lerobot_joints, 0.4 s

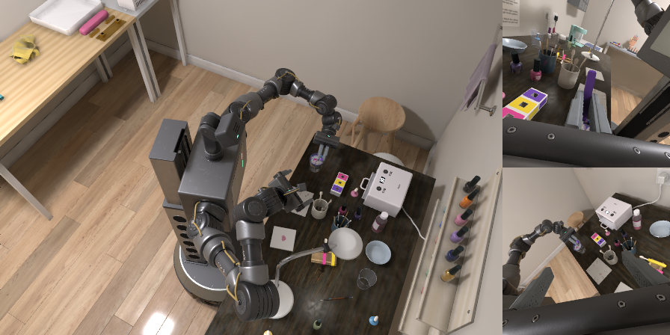R joints 125 45 -57 138 -67 19 -7, 367 -98 449, 41 69 -60, 68 -66 -31, 110. L joints 59 65 -69 97 -44 58 -132, 459 264 127, -14 -97 -20, -98 11 13, 11. Torso joints 606. Base. Camera 347 -784 1583, -11 54 -83, 98 18 -2
{"right_j1.pos": 125.3, "right_j2.pos": 45.2, "right_j3.pos": -56.6, "right_j4.pos": 138.1, "right_j5.pos": -66.7, "right_j6.pos": 19.3, "right_j7.pos": -6.5, "right_grip.pos": 100, "left_j1.pos": 59.2, "left_j2.pos": 65.0, "left_j3.pos": -68.9, "left_j4.pos": 96.8, "left_j5.pos": -43.5, "left_j6.pos": 58.1, "left_j7.pos": -131.8, "left_grip.pos": 10, "t1.pos": 605.6, "forward.pos": 0.0, "left.pos": 0.0, "turn_left.pos": 0.0}

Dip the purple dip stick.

{"right_j1.pos": 125.2, "right_j2.pos": 45.2, "right_j3.pos": -56.6, "right_j4.pos": 138.1, "right_j5.pos": -66.6, "right_j6.pos": 19.4, "right_j7.pos": -6.6, "right_grip.pos": 100, "left_j1.pos": 58.9, "left_j2.pos": 64.7, "left_j3.pos": -71.1, "left_j4.pos": 94.5, "left_j5.pos": -44.3, "left_j6.pos": 59.2, "left_j7.pos": -135.3, "left_grip.pos": 0, "t1.pos": 605.6, "forward.pos": 0.0, "left.pos": 0.0, "turn_left.pos": 0.0}
